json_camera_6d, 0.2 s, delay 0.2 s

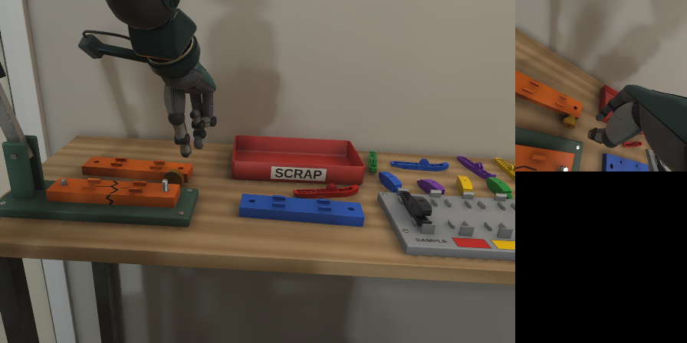R -96 -42 628, -3 92 40, 38 -36 85, 10, tips 15 29 125, 15 65 127, 6 44 73. Camera 1080, 5 -91 -40
{"arm": {"position": [-0.096, -0.042, 0.628], "rotation": [-0.923, -0.174, 0.343, 0.384, -0.356, 0.852], "gripper": 0.010, "thumb": [0.015, 0.029, 0.125], "index": [0.015, 0.065, 0.127], "middle": [0.006, 0.044, 0.073]}}

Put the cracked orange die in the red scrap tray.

{"arm": {"position": [-0.125, -0.035, 0.611], "rotation": [-0.960, -0.081, 0.269, 0.279, -0.383, 0.881], "gripper": 0.037, "thumb": [0.015, 0.010, 0.124], "index": [0.015, 0.083, 0.125], "middle": [0.006, 0.044, 0.074]}}
